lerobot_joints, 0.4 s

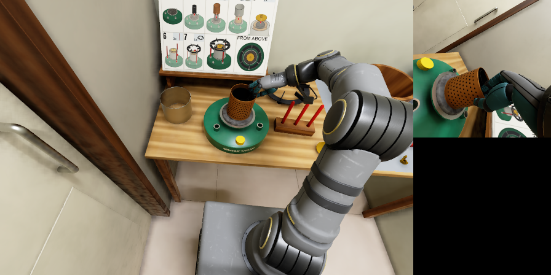R joints 19 27 6 88 55 80 -134, 511 47 900, 26 32 -91, -15 94 29, 2, tips 12 32 104, 17 45 106, 3 47 104. Torso joints 405. Base. Head 6 56. Camera 10 166 1364, 55 6 -83, 10 -99 0
{"j1.pos": 19.4, "j2.pos": 27.0, "j3.pos": 6.0, "j4.pos": 88.0, "j5.pos": 54.7, "j6.pos": 80.2, "j7.pos": -133.9, "grip.pos": 2, "thumb_x.pos": 11.9, "thumb_y.pos": 31.5, "thumb_z.pos": 104.0, "index_x.pos": 17.5, "index_y.pos": 44.7, "index_z.pos": 105.6, "middle_x.pos": 2.6, "middle_y.pos": 47.5, "middle_z.pos": 103.6, "t1.pos": 404.6, "forward.pos": 0.0, "left.pos": 0.0, "turn_left.pos": 0.0, "pan.pos": 5.9, "tilt.pos": 56.3}

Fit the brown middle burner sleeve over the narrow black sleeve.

{"j1.pos": 19.4, "j2.pos": 27.0, "j3.pos": 6.0, "j4.pos": 88.0, "j5.pos": 54.6, "j6.pos": 80.1, "j7.pos": -133.9, "grip.pos": 11, "thumb_x.pos": 12.6, "thumb_y.pos": 29.2, "thumb_z.pos": 103.0, "index_x.pos": 17.6, "index_y.pos": 47.2, "index_z.pos": 104.7, "middle_x.pos": 1.6, "middle_y.pos": 53.3, "middle_z.pos": 103.5, "t1.pos": 404.7, "forward.pos": 0.1, "left.pos": -0.1, "turn_left.pos": 0.0, "pan.pos": 6.0, "tilt.pos": 56.3}
